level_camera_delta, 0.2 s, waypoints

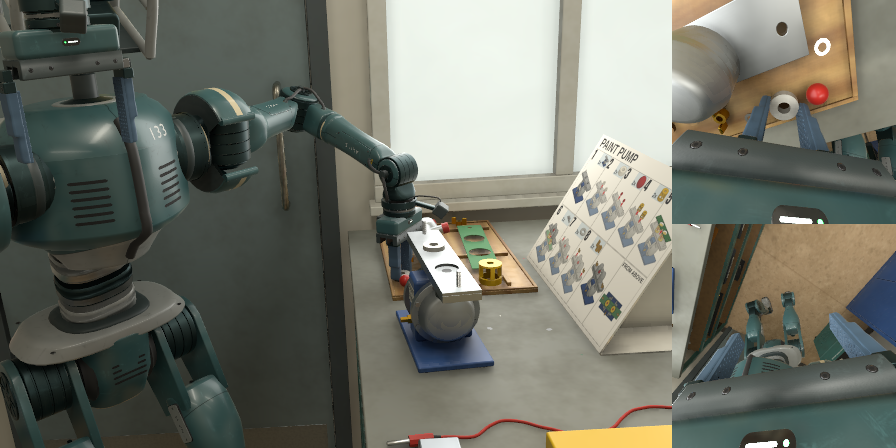R -293 132 748, 0 100 0, -71 0 -70, 110. L 102 531 1294, 0 100 0, -55 0 -83, 34. Base. Camera 558, -2 31 95, 100 6 0

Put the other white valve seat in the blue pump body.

L500478500500500500490 B500500500
